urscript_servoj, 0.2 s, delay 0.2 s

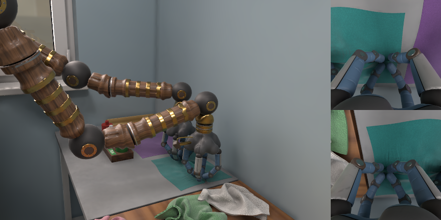R joints -2 24 23 88 -10 -110 -54, 679 -400 796, 0 0 -100, 85 52 0, 18, tips 0 -21 174, 17 0 172, 0 16 172, -17 0 172. L joints -30 53 -20 37 16 -88 -16, 722 -234 795, 1 0 -100, -52 85 0, 18, tips 0 21 175, 17 0 173, 0 -17 173, -17 0 173. Torso joints 393. Base. Camera -47 -1023 1341, 63 72 -30, 76 -65 3
servoj([-0.0332, 0.4267, 0.4010, 1.5281, -0.1738, -1.9154, -0.9413]) # right
rq_move(232) # right
set_thumb([0.000, -0.021, 0.174]) # right
set_index([0.017, 0.000, 0.172]) # right
set_middle([0.000, 0.016, 0.172]) # right
set_ring([-0.017, 0.000, 0.172]) # right
servoj([-0.5294, 0.9289, -0.3570, 0.6398, 0.2740, -1.5282, -0.2810]) # left
rq_move(231) # left
set_thumb([0.000, 0.021, 0.175]) # left
set_index([0.017, 0.000, 0.173]) # left
set_middle([0.000, -0.017, 0.173]) # left
set_ring([-0.017, 0.000, 0.173]) # left
set_torso([0.393])
set_base([0.000, 0.000, 0.0000])

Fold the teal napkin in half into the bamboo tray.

rq_move(220) # right
set_thumb([0.000, -0.024, 0.177]) # right
set_index([0.021, 0.000, 0.176]) # right
set_middle([0.000, 0.020, 0.176]) # right
set_ring([-0.021, 0.000, 0.176]) # right
servoj([-0.5366, 0.9468, -0.3550, 0.6051, 0.2770, -1.5213, -0.2848]) # left
rq_move(214) # left
set_thumb([0.000, 0.026, 0.178]) # left
set_index([0.024, 0.000, 0.178]) # left
set_middle([0.000, -0.024, 0.178]) # left
set_ring([-0.024, 0.000, 0.178]) # left
set_base([0.000, 0.000, 0.0002])
